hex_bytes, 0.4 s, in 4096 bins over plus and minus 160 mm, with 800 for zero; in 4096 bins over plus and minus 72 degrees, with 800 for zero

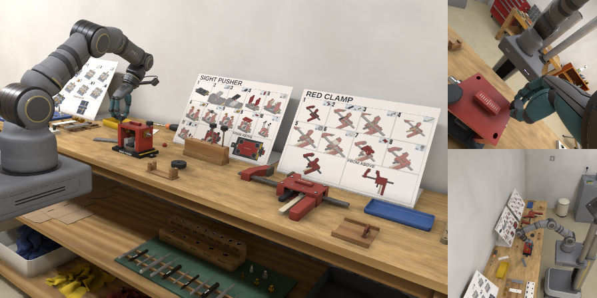R -339 296 1314, -2 100 1, -57 0 -82, 17, tips 12 22 105, 21 51 106, 5 52 105. Base. Camera 422, 2 28 96, 100 -7 0

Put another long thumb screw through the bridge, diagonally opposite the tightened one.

80B80386A7FD7FE7C2F9D800800800800800800800800800800800800
